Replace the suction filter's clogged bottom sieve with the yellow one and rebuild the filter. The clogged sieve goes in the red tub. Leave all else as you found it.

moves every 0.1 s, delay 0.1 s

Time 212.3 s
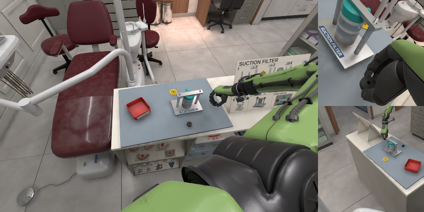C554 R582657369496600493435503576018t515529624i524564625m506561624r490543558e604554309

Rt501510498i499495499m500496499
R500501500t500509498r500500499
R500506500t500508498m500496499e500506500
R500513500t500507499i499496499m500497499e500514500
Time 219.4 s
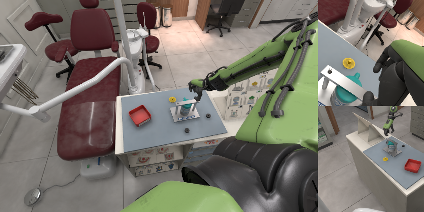C554 R546647375491600496474501597023t516520606i517573607m506544574r490540566e585538326

R496497499501502501500t501509498i502490497m500500498r500500498
Rt500496502i499503502m500500501r500500501
Rt500497501
R500501500t500495501
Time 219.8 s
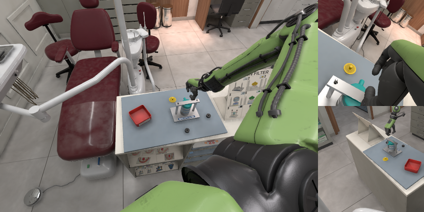C554 R544646375490600498478500597013t517527605i518566606m506544573r490540565e585537326

R499505500e500505500
R499513500e500513500
R500521500e498519501
R500525500e496521503
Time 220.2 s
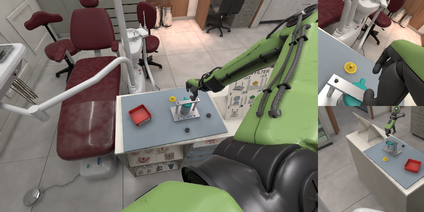C554 R544646375490600498478500597020t517522606i517571608m506544574r490540566e585538326

R500526501e496521503
R499523501e499521501
R499516500e504520497
R500508499e504511497
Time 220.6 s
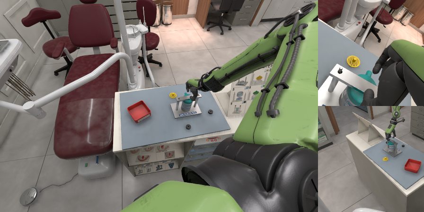C554 R544647375491600498478500597020t517522606i517571608m506544574r490540566e585538326

hold
hold
R499499500
hold
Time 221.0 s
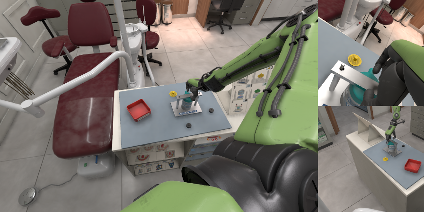C554 R544646375490600498477500597020t517522606i517571608m506544574r490540566e585537326

R500500500
R502501500500501500500
R502502501500502500500
R501501501500502500500
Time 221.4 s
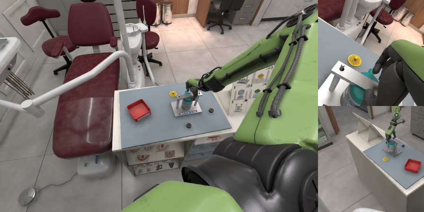C554 R544647375490600498478500598020t517522606i517571608m506544574r490540566e585538327

R500500500
hold
hold
R500500500
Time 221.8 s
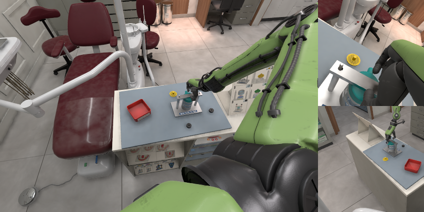C554 R544647375490600498480500598020t517522606i517571608m506544574r490540566e585538327

R500504500e499503500
R500509500e499509500
R500512500e500511500
R500508500e499508500
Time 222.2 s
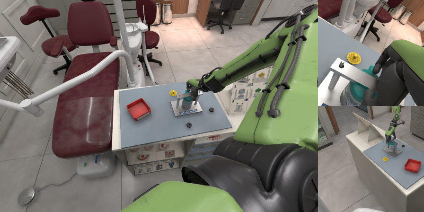C554 R544647375490600498480500598020t517522606i517571608m506544574r490540566e585537327

hold
hold
Rt500500501
Ri500501501
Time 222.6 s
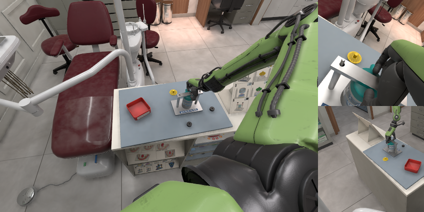C554 R544647376490600498480500598020t517523606i517571607m506544574r490540566e585538327

Ri500500501
Rt501505500i501495500
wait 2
Ri500496501
hold
Rt500502501
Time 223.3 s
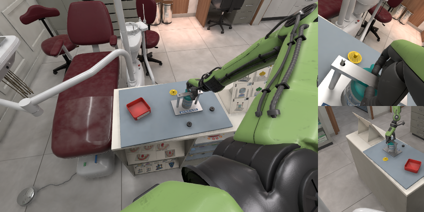C554 R544647376490600498480500598012t517527606i518564608m506544574r490540566e584537327

Rt500504499i501495498
Rt501514495i502486493m500500497r500500497
Rt502522489i504479487
Rt502520491i504481489m500500497r500500497
Rt502519491i504481490m500500497r500500497
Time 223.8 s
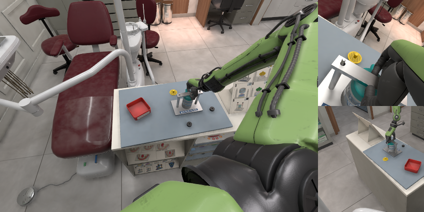C554 R544647376490600498480500598010t517529606i518564607m506544571r490540563e584538327

R500501500t502517492i503483491m500500497
Rt502514494i503485493m500500497r500500497
Rt501512495i502486494m500500497r500501497
Rt501510496i502488495m500500497
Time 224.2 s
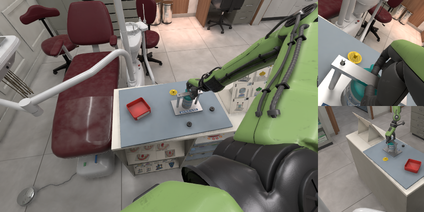C554 R544647376490600498480500598010t518529606i519564608m506544568r490540560e584538327

R500499499t500509496i501490495m500500497r500501497e500498500
R501492500t501507497i502491496m500500497r500501498e501491500
R500483500t500504498i501494497m500500497r500501498e501483499
R500475499t500502498i500495498m500501498r500501499e504480498
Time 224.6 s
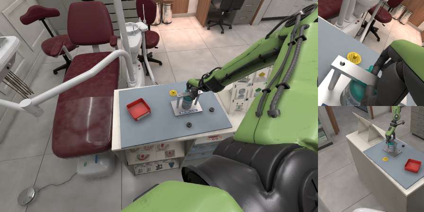C554 R544647375490600498480500598010t518529607i518564608m506544564r490542557e585538326

R500472499m500501500e506479496
R500473499r500500501e504479497
R500478499e499478501
R501485500e494480504
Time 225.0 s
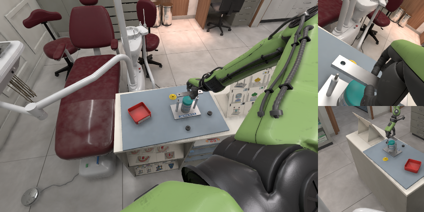C554 R544646376490599499479499598010t518529606i518564608m506545563r490542557e586538326

R500493500e495490503
hold
hold
hold
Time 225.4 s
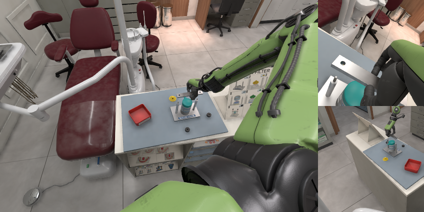C554 R544647375490600498480500598010t518529606i518564608m506545563r490542557e585538327

R502501500
R514505496
R528512492501501500500
R538519486
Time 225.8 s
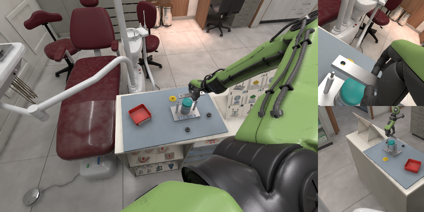C554 R551650374490600499480499598010t518529606i518564608m506545563r490542557e592542322

R541525480501501500500
R537528476
R532531472501500501500
R526533469
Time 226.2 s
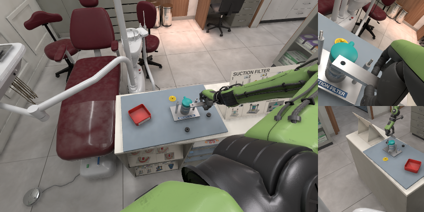C554 R565660366490600500481498598010t518529606i518564608m506545563r490542557e604554309

R520534467501500501500
R514531469
R508526474500500501500
R503515485
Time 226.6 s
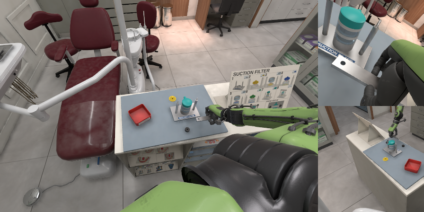C554 R573676351488599501481497598010t518529606i518564608m506545563r490542557e612575285

hold
hold
hold
R500500500
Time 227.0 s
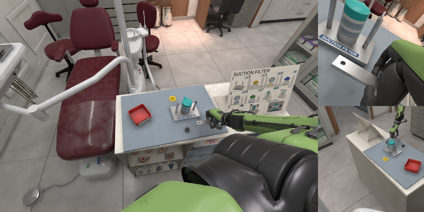C554 R574677349488599501481497598010t518529606i518564608m506545563r490542557e613577283

R500504500e500504501
R499513500t498502499m500500501e500512502
R499521500e500521500
R500525501e500526497
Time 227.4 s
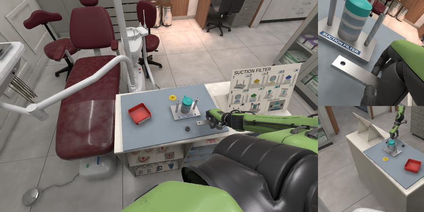C554 R574677349488599501481497598010t517529607i518564608m506545564r490542557e613575284

R500524501e500526497
R499520500e500520501
R499513500t500502499e500512504
Rt500501499m500499501r500500501e500505503
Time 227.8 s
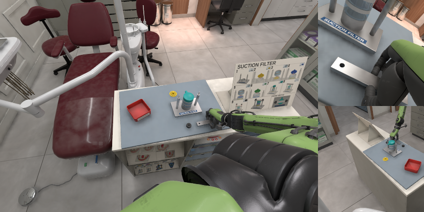C554 R573677350488599501481497598010t516529606i518564608m506545564r490542557e613577284

hold
R500501500t500502498
hold
Rt500503499i501494497m500501499r500500499
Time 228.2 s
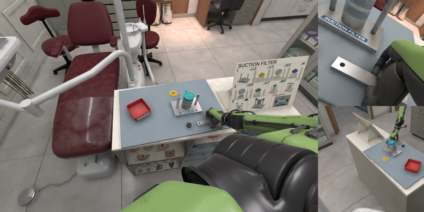C554 R574677350488599501481497598010t517529606i518564608m506544565r490542558e613577284

R500501500t500502499i501496498m500500499
Rt500501500i500499500m500499500r500501500
Rt500499500i500501500m500499501r500500501
Rt500497500i500502500
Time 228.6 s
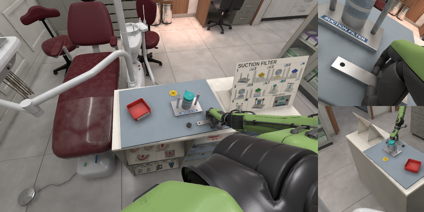C554 R574677350488599501481497598011t517529606i517565609m506543565r490543558e613577284

Rt500495500i500504499
Rt499494501i499506500m500500501
Rt499492502i499506500m500500504r500499504
Rt499493501m500500506r500499505
Rt500494501m500500506r500499505
